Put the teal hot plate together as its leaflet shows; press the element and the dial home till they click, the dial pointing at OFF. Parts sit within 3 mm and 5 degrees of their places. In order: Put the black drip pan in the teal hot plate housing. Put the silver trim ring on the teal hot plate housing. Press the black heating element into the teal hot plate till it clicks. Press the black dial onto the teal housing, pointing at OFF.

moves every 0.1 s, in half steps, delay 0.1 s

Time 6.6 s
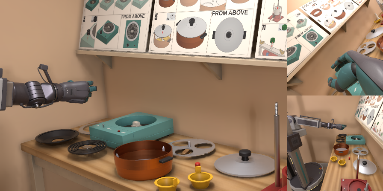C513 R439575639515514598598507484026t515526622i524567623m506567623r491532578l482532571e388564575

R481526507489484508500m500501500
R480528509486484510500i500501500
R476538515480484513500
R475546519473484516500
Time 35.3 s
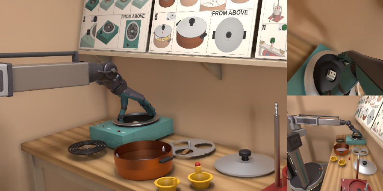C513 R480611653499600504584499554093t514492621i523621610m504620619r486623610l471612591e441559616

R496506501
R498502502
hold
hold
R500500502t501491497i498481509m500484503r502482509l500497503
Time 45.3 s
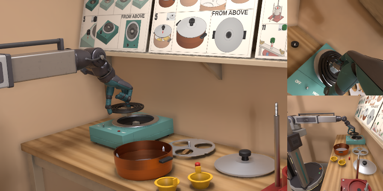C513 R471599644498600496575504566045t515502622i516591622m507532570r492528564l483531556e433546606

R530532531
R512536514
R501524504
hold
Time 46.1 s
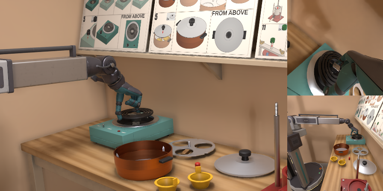C513 R477606649499600496575503566045t517502622i515592622m507532570r492528564l483531556e441553613

hold
R496498499t500524498
R496502499
R496504499
R496506499
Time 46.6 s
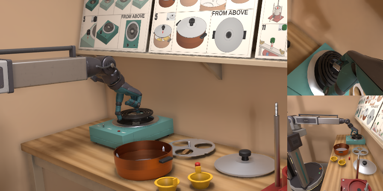C513 R477607649499600496575503566045t517502622i515592622m507532570r492528564l483531556e440554613

R498506500
R498506502
R498504502
Rt499524498
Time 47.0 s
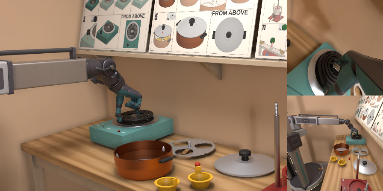C513 R477608649499600496575503566045t516502622i515592622m507532570r492528564l483531556e440555612

hold
hold
R495498503
R495498505
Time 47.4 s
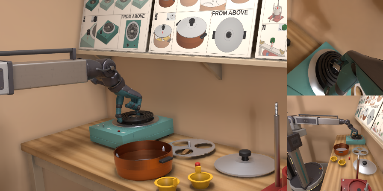C513 R477609649499600496575503566045t515502622i515592622m507532570r492528564l483531556e440556612

R495498503
R496498499
R496498497
R499498496
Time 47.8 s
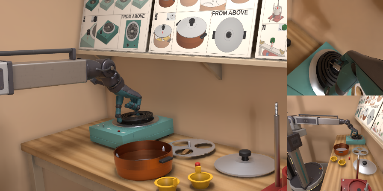C513 R476609649499600496575503566045t514502622i514592622m507532570r492528564l483531556e440556613

R502498498
hold
R499496504
R499496506
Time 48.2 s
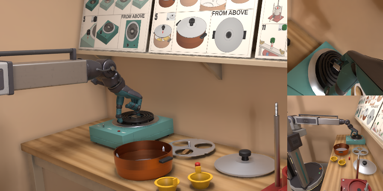C513 R477609649499600496575503566045t515503622i515592622m507532570r492528564l483531556e440556612

R497498506
R493498505
hold
hold
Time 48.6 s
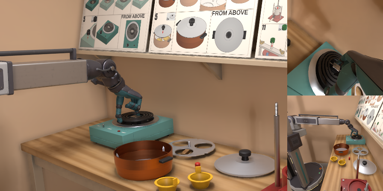C513 R477609649499600496575503566045t514502622i515591622m507532570r492528564l483531556e440556613

hold
R497496504
hold
R494498501
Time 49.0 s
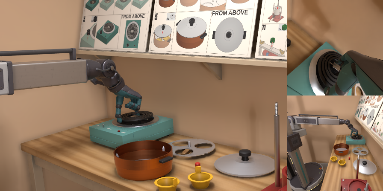C513 R476609649499600496575503566045t514502622i514591622m507532570r492528564l483531556e440556613

R492498499
R495498495
R497498493
R499496494
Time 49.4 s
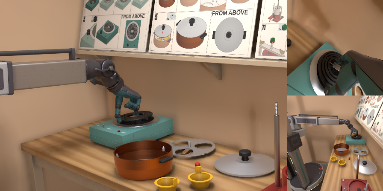C513 R476609649499600496575503566045t514503622i514592622m507532570r492528564l483531556e440556613

R501496494
R503496496
R504498501
R503498505
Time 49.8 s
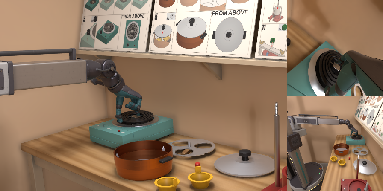C513 R477609648499600496575503566045t515503622i515593622m507532570r492528564l483531556e440556612

R501498506
R499498508
R497498510
R495498507
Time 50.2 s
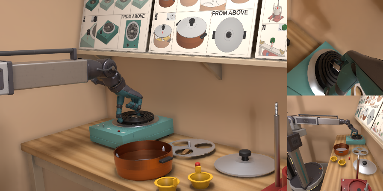C513 R477609649499600496575503566045t515502622i515591622m507532570r492528564l483531556e441556613

R493496505
R493496505
hold
hold
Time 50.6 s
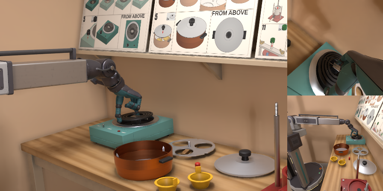C513 R476609650499600496575503566045t515501622i514591622m507532570r492528564l483531556e440556613

hold
R495498503
R494498501
R492498499
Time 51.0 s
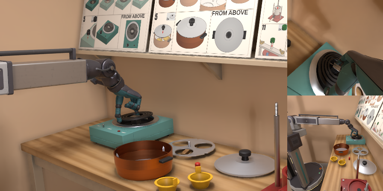C513 R476609650499600496575503566045t514502622i514591622m507532570r492528564l483531556e440556613

R493496495
R495496493
R497496492
R499496492
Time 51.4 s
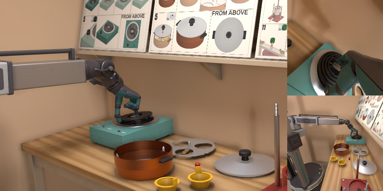C513 R476609649499600496575503566044t514503622i514593621m507532570r492528564l483531556e439556613

R501498492t501521499i502477502
R503496494
R505496497
R504496501
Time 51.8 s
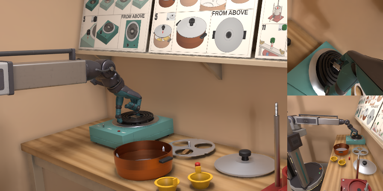C513 R477609648499600496575503566044t515504622i516593621m507532570r492528564l483531556e440556612

R504498503
R503498505t500524498
R501498508
R499498510498500498500
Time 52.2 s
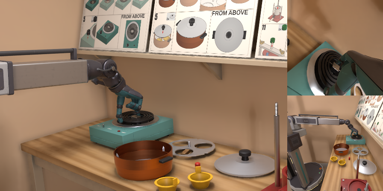C513 R478609649499600496575503567046t515501622i516590622m507532570r492528564l483531556e441556612

R497498510
R495498509
R493496507
R491496505
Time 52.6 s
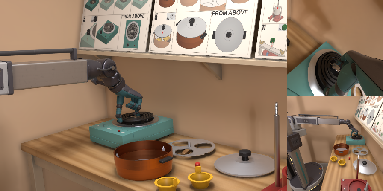C513 R477609650500600495575503566046t515500622i515589622m507532570r492528564l483531556e441556614

hold
Rt502527499i501482501
hold
hold
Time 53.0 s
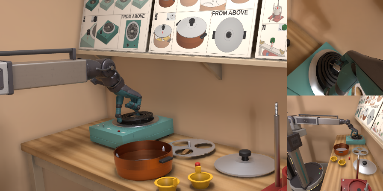C513 R477609650500600495575503566046t514500622i514590622m507532570r492528564l483531556e440556614

R496500499500498502500
R498504498497498504500
R500506498495500505500
R498508502495500505500
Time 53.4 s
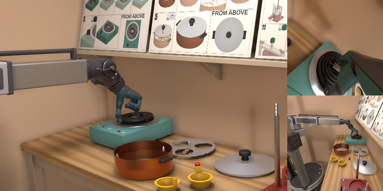C513 R477610649498600494574505567045t514502622i514591622m507532570r492528564l483531556e441556614

R498506502495500505500
R498506502493500507500
R498506502
hold
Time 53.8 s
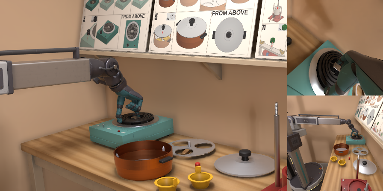C513 R477610649494599491574510566045t514502623i513591622m507532570r492528564l483531556e443556616

hold
Rt501513500i502490501r500500499
Rt500499500i501500500r500500501l501500500
Ri500501500r499500500l500500499
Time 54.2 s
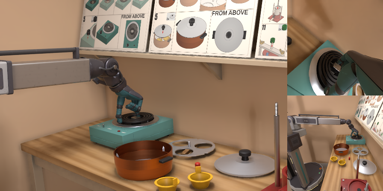C513 R477610649495599491574510566046t514502623i514592621m507532570r492528564l483531556e443556616

R498502502t500499500r500500499l499500500
R498496502r500500499l500500501
R498490502t501499500i500501500l500500501
R498474502t500497500i500503499
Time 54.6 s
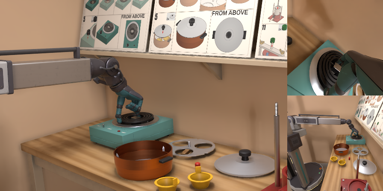C513 R476610650494599490574511566049t514499622i513594621m507532570r492528564l482531556e443555616

R498460500t500497500
R498454500t500498500i501503499m500501506r500500503l501499504
R498458502t501500500m499501511r500501506l500500508
R498474502m499503512l500500506
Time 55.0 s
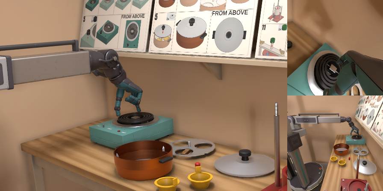C513 R477602649494599490574511566053t514497622i514597620m507533573r492528566l483531558e443549616

R498490502i501500500m499503510r499502509l500501508
R498498502m500502507l500501505
Rm500501504r499502506l500502504
R495498503502500500500i501501500m500501502l500501505
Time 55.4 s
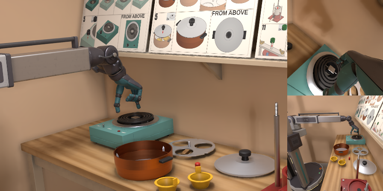C513 R476600649493599490574511566054t515497622i515597620m506535585r491530576l482531567e443546616

R490496511512500500500t500503500i500498501m500501501l500501504
R483496518523500497500t500507499i500494501
R476496523531502496500t500510500i500491502
R474496526537502497500t500510500i500491502
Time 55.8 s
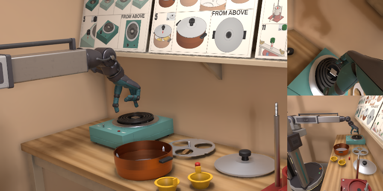C513 R474600652494600502574503567048t515502622i515594621m506536587r491532578l482532570e441547614

R474496526539502498500t500510500i500493501
R471498530539502498500t500508500i500493501
R461498545536502499500t500506500
R451500559534502503500t500504500i500494500
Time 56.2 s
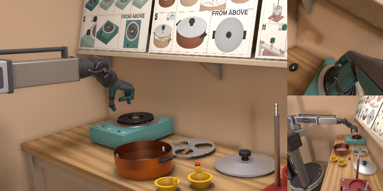C513 R469599660496596529575484564033t515513622i515584623m506536587r491532578l482532570e435553608

R441506574525500508500t500504500
R437514582514496512500t500498500
R442534580504492517500t500499500i500498500
R451554570493490517500t500501500
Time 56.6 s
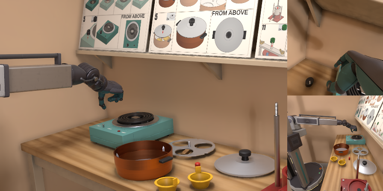C513 R456601676489590543576480562028t515515622i516579623m506536587r491532578l482532570e427559615

R461564557487490516500t500503499i500494500
R469564546484490516500t501511498i501487499m500499497r501499496l501500498
R476556537486490512500t500501500i500501500m500500501r500500499l500500501
R482542526489492508500i499505500m500500501
